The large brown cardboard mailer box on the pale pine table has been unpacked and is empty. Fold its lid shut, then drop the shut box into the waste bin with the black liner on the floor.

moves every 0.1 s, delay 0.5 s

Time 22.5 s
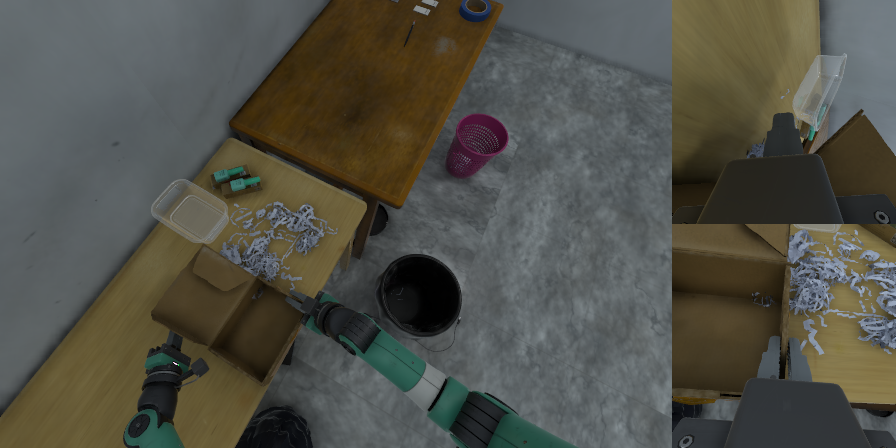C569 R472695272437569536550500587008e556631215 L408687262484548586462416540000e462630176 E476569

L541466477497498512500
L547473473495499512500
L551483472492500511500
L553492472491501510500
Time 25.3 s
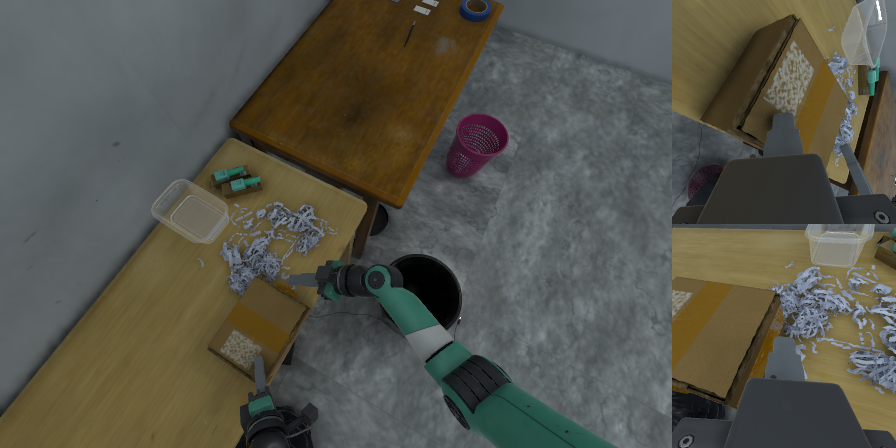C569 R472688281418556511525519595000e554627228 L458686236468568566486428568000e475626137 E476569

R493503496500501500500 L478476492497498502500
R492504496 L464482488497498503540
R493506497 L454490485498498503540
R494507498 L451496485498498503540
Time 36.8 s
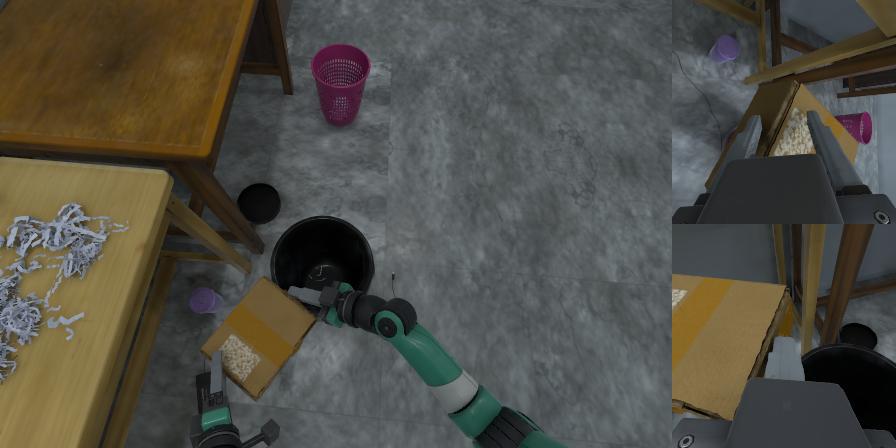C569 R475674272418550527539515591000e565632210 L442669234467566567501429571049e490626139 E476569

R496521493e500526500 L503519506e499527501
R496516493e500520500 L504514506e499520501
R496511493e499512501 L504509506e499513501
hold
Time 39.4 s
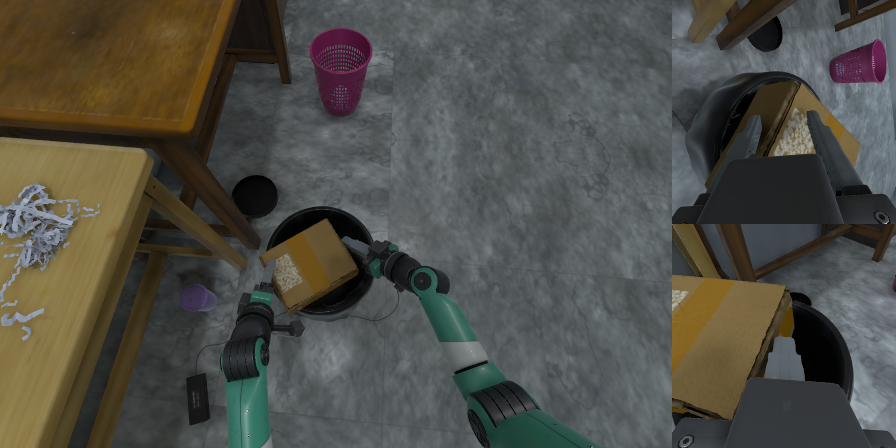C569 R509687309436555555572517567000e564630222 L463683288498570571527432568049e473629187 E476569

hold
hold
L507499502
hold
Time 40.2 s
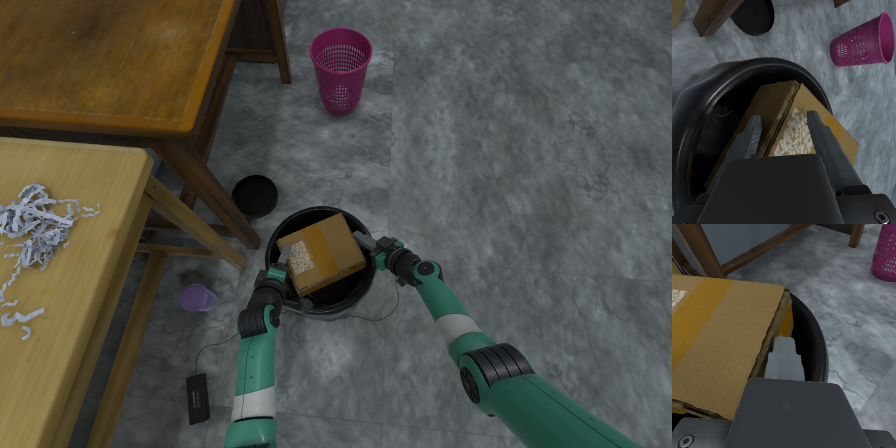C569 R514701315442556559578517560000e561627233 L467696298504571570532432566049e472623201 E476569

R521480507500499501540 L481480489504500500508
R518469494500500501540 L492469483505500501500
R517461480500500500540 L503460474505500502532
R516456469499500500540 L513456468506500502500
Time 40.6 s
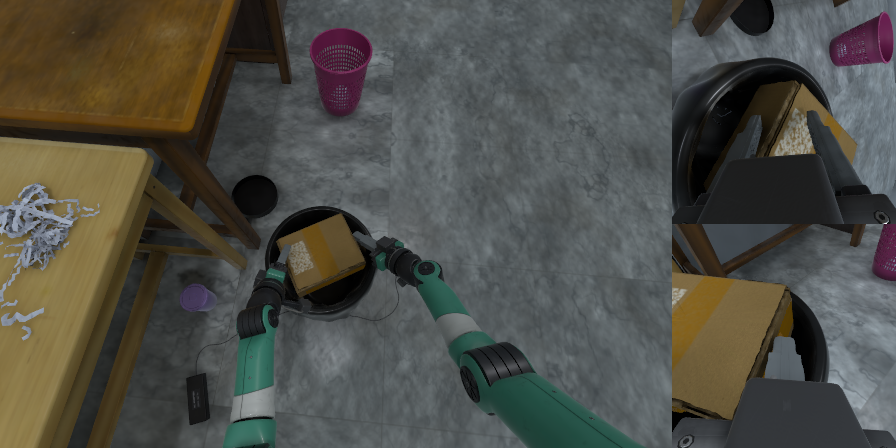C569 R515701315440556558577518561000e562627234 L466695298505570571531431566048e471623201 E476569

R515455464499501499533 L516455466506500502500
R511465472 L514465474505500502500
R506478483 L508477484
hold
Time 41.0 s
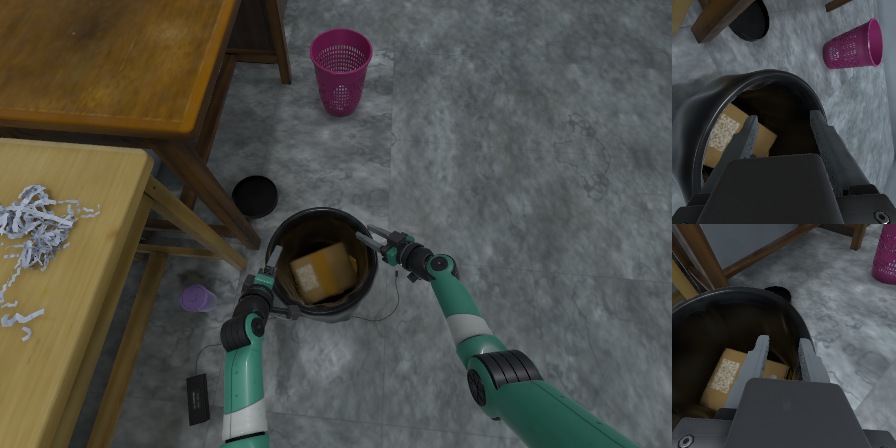C569 R521693315439555557576519562047e565629227 L463688294505567574532429562070e471627191 E476569

hold
R500498500
hold
hold
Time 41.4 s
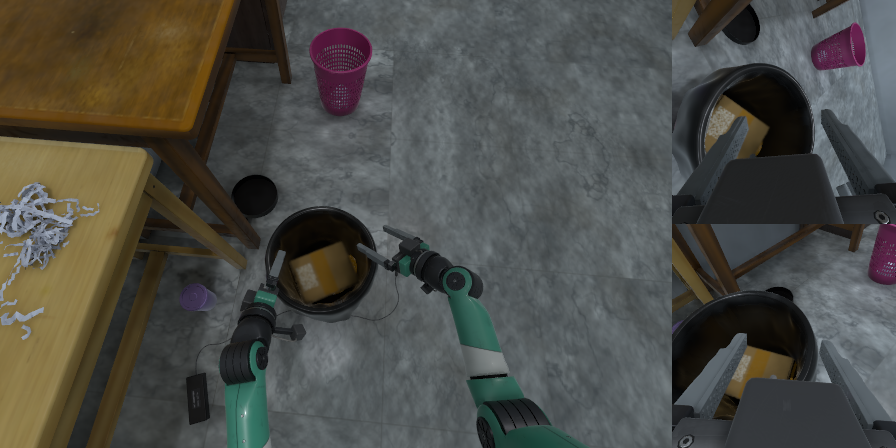C569 R524682306440556557577519561080e567632213 L467676285504563577534426559079e474631178 E476569

hold
hold
hold
hold
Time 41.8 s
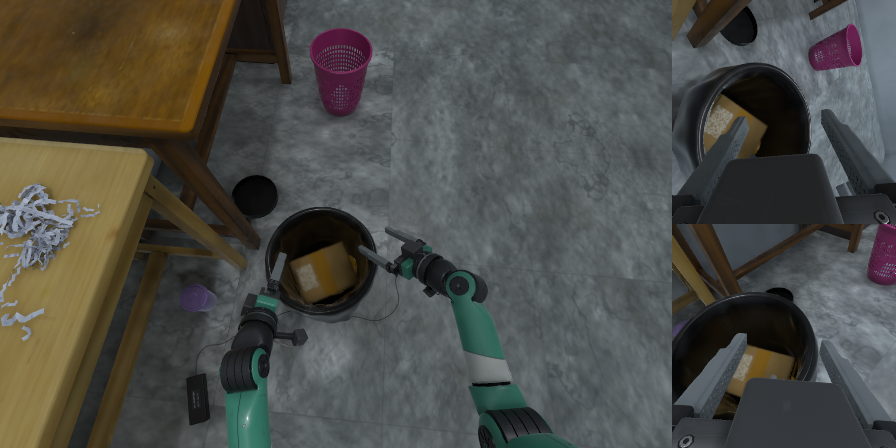C569 R525681306440556557577519562080e567632211 L467675284504563578534426558079e475631176 E476569

hold
hold
hold
hold
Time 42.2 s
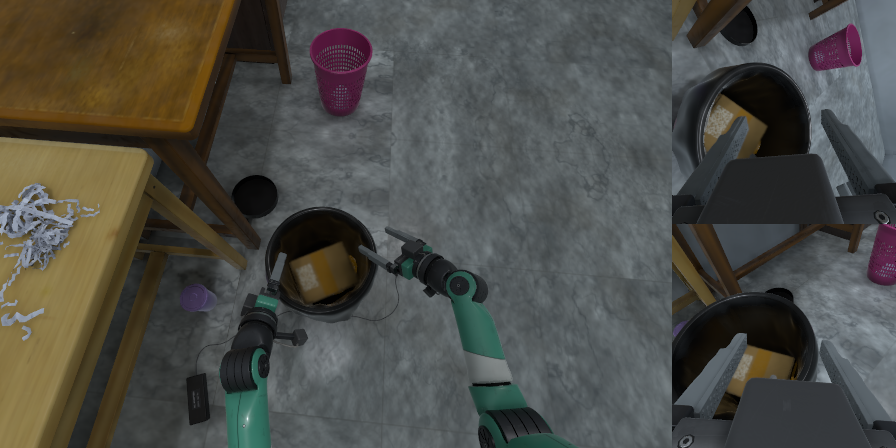C569 R525681306440556557576519562080e567632211 L467675284504563578534426558079e475631176 E476569

hold
hold
hold
hold
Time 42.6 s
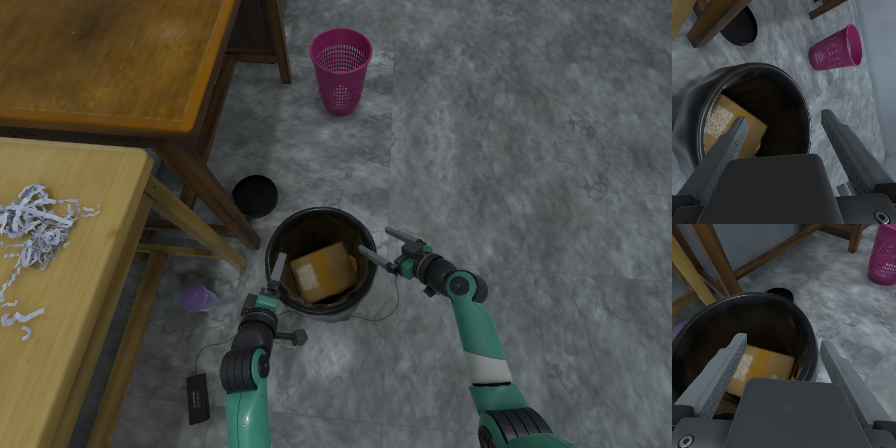C569 R525681306440556557576519562080e567632211 L467675284504563578534426558079e475631176 E476569

done
